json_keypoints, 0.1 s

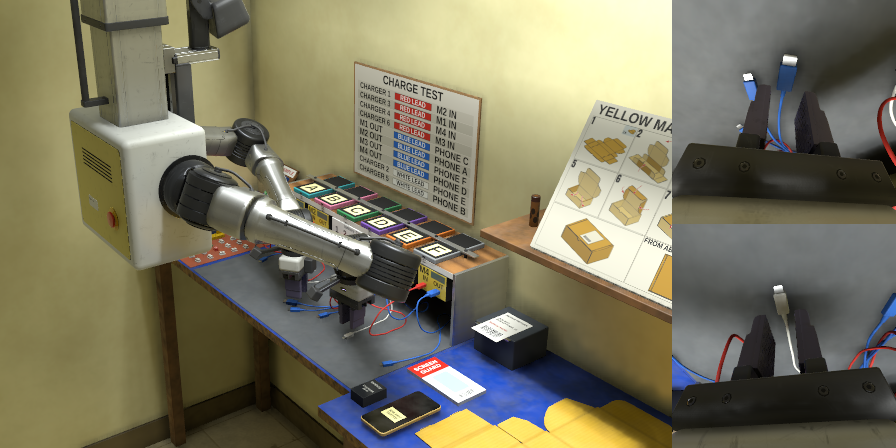R 378 -246 866, 0 0 -100, -14 99 0, 23. L 359 -46 864, 0 -1 -100, 82 57 0, 27. Camera -680 -1661 1854, 54 75 -39, 81 -58 0
{"right": {"points": [378.4, -246.0, 985.8, 381.3, -267.2, 865.8, 375.5, -224.8, 865.7]}, "left": {"points": [358.6, -45.3, 984.2, 377.8, -32.5, 864.2, 339.3, -59.3, 864.3]}}

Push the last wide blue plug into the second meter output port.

{"right": {"points": [379.6, -245.9, 965.5, 382.5, -267.2, 845.5, 376.8, -224.7, 845.5]}, "left": {"points": [359.8, -47.9, 964.6, 378.9, -35.0, 844.6, 340.6, -62.0, 844.7]}}
